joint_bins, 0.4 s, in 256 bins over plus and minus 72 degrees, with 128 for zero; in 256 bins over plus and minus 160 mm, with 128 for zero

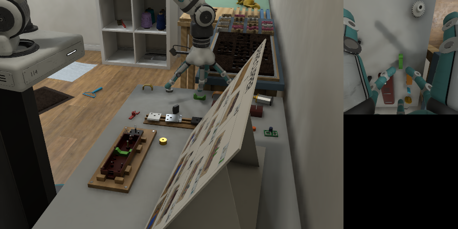R joints -32 44 91 0 45 -9, 557 314 855, 0 0 -100, 75 66 0, 157, tips 0 -122 126, 112 -36 129, 12 16 147, -69 95 130, -19 -7 146. Torso joints 670. Base. Camera 842 -751 1364, -30 81 -50, 94 34 0

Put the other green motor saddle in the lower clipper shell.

128 132 127 128 125 129 253 128 128 128 128 128 128 128 128 128 127 129 127 128 128 128 128 128 128 128
